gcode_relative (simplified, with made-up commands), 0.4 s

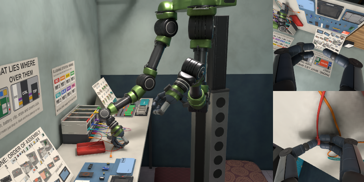R 441 -88 4, -22 -6 -97, 62 -78 -9, 4, tips 0 -11 129, 12 11 130, -12 10 131. L 426 450 396, 56 -47 -68, 41 87 -26, 20, tips 0 19 129, 12 -18 130, -12 -18 131. Base. Camera 812 1474 735, -28 -93 -23, -95 30 -3

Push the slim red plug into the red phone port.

T1 G91 G1 X3.4 Y2.1 Z14.1 A0.0 B0.0 C0.0 S0.0
T1 M100 (thumb) 0.0 2.6 -1.2
T1 M100 (index) 0.0 -1.0 -1.0
T1 M100 (middle) 0.0 -2.5 -1.8
T2 G91 G1 X0.0 Y0.0 Z0.0 A0.0 B0.0 C0.0 S20.1
